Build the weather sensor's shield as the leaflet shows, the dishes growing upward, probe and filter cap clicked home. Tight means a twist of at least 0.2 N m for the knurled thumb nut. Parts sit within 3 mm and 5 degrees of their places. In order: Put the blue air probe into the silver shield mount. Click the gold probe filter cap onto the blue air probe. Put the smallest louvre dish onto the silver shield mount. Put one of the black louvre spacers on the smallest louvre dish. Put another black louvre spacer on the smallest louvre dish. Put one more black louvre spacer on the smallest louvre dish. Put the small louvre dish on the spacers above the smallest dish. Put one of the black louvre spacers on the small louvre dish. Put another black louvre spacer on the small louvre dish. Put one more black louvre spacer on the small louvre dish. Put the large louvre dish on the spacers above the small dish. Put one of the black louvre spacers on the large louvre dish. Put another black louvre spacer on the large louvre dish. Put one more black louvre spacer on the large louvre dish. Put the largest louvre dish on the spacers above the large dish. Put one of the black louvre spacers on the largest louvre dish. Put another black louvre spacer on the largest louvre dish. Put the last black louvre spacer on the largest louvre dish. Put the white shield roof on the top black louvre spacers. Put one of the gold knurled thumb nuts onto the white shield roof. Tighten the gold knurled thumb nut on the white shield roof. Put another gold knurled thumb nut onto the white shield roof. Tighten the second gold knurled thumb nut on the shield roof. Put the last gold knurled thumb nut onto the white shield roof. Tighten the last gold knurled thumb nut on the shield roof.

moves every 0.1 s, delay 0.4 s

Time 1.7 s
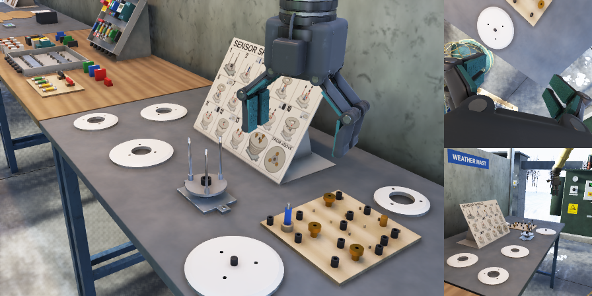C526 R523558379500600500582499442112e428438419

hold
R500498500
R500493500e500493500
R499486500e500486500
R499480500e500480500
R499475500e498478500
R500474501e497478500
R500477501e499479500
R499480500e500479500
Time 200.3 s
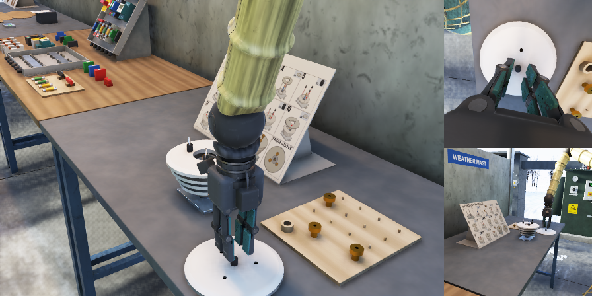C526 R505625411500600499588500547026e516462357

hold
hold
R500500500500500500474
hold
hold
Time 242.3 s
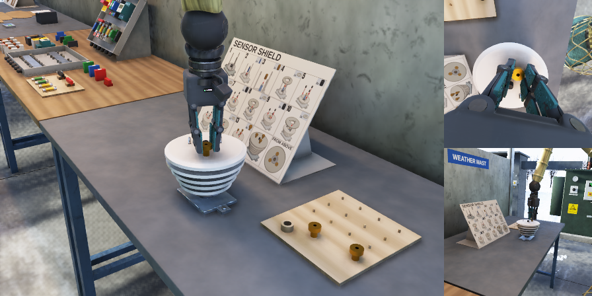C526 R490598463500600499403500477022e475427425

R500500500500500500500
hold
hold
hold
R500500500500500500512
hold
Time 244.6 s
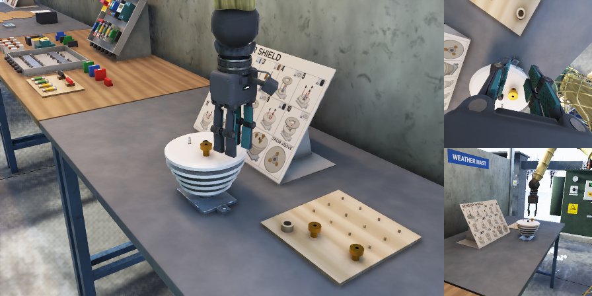C526 R507595451500600500447499415037e494432396

R527511482500462499500e521529458
R528510482500462499500e518529459
R528511481500461499500e515528461
R528511480500461499500e512529463
R528510481500462500500e510528466
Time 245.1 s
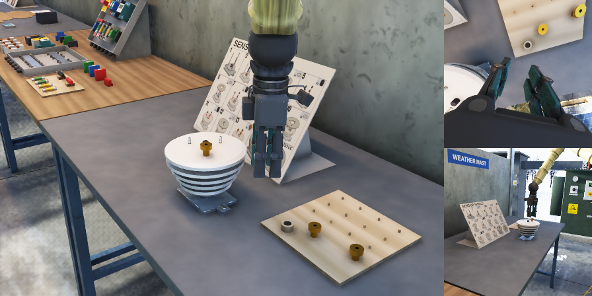C526 R523602441500600499517499401037e509447371

R527510481500462500500e509529468
R527511481500461499500e507527470
R527511481500461499500e505526472
R528511481500462499500e504526475
R528511481500462499500e504527478
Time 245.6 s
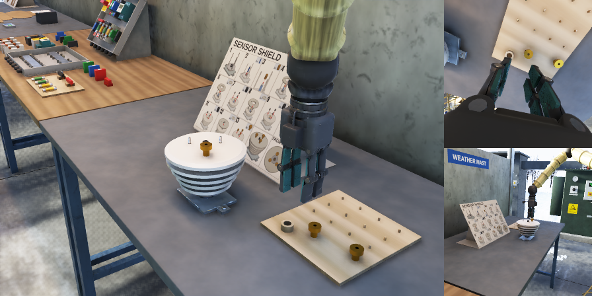C526 R539608430500600500578500437037e515463350

R526513482500463499500e503526480
R524516484500466499500e503525485
R518518486499474499500e503522490
R512517491499483499500e503516496
R505513496500490500500e503511501
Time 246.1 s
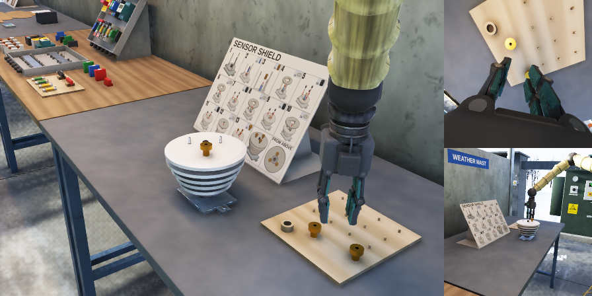C526 R554614420500600500600500504037e518478336

R501508500
R498502501500499499500
R497499501
hold
hold
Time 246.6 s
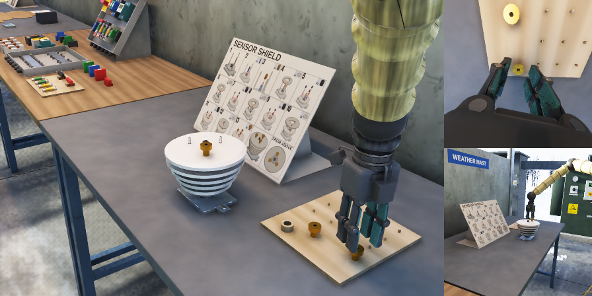C526 R561623415500600499594501533037e519486334

hold
hold
R496498502
R495498503
hold
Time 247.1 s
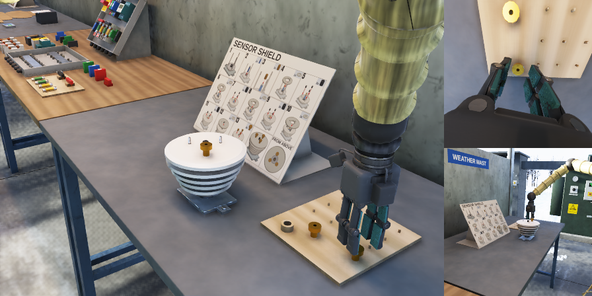C526 R561623415500600499594500533037e519484335

hold
hold
hold
R501505499
R502509499
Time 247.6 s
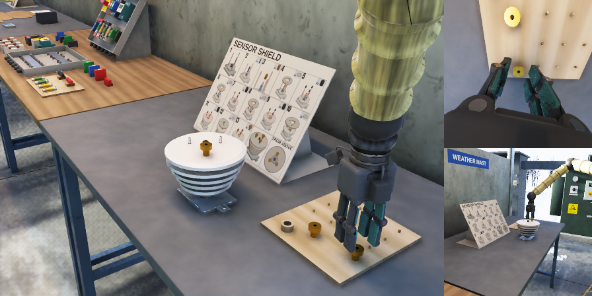C526 R560622416501600499594500533037e519484336

R502512498500501501500
R501512498
R501509499
R501505499
hold
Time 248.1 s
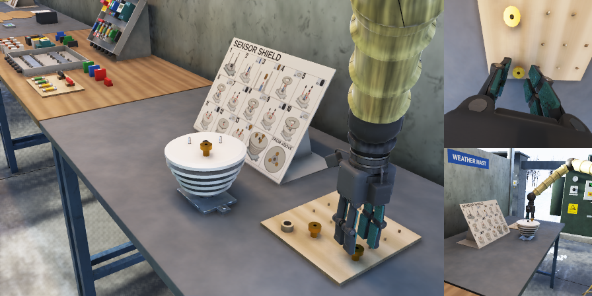C526 R560625416500600499594500533037e520486337

hold
hold
R500500500500500500475
R499500500
hold
